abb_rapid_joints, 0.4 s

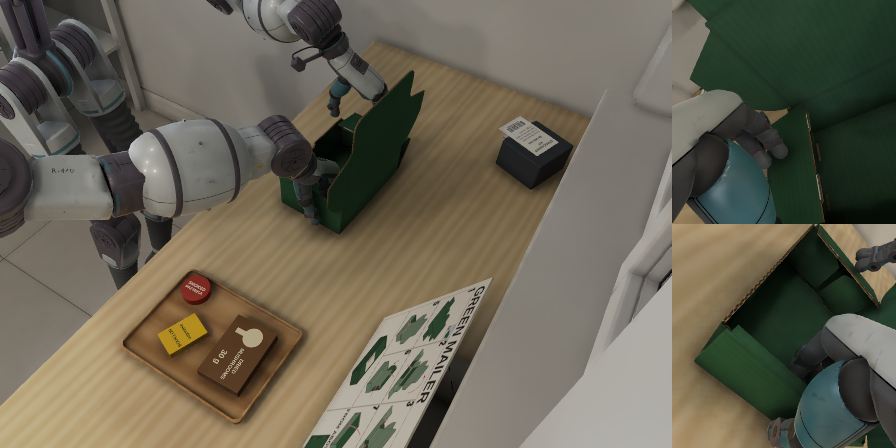R joints 62 36 -83 91 62 -48 -27, 639 -50 30, 17 -20 -96, 20 97 -17, 16, tips 22 43 153, 30 81 153, 6 79 153. L joints 26 26 -28 109 8 -88 34, 626 191 103, -8 12 -99, -99 -9 7, 85, tips 21 -5 153, 30 -111 155, 6 -110 154. Torso joints 564. Base. Camera 945 -738 928, -23 59 -78, 92 39 2
T_ROB_R: MoveAbsJ [62.3,35.7,-82.8,91.3,61.6,-47.7,-26.7], vmax, fine, tool0;
T_ROB_R: g_MoveTo 15.9;
T_ROB_R: Set_thumb [21.7,43.5,152.8];
T_ROB_R: Set_index [30.2,80.8,153.4];
T_ROB_R: Set_middle [5.7,78.6,153.0];
T_ROB_L: MoveAbsJ [25.8,26.1,-28.5,108.7,7.7,-87.6,34.2], vmax, fine, tool0;
T_ROB_L: g_MoveTo 85.3;
T_ROB_L: Set_thumb [21.2,-4.9,153.4];
T_ROB_L: Set_index [30.2,-110.8,154.6];
T_ROB_L: Set_middle [5.6,-110.3,154.3];
Set_torso [564.2];
Set_base [0.0,0.0,0.0];

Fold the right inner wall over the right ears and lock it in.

T_ROB_R: MoveAbsJ [59.1,39.0,-81.3,96.1,50.3,-40.2,-23.6], vmax, fine, tool0;
T_ROB_R: g_MoveTo 13.7;
T_ROB_R: Set_thumb [21.9,43.5,152.2];
T_ROB_R: Set_index [30.2,79.0,153.4];
T_ROB_R: Set_middle [5.8,77.3,152.9];
T_ROB_L: MoveAbsJ [26.7,25.5,-29.0,106.5,9.2,-89.6,33.1], vmax, fine, tool0;
T_ROB_L: Set_thumb [21.2,-4.7,153.4];
T_ROB_L: Set_index [32.2,-109.8,155.6];
T_ROB_L: Set_middle [5.6,-110.5,154.3];
Set_torso [562.6];
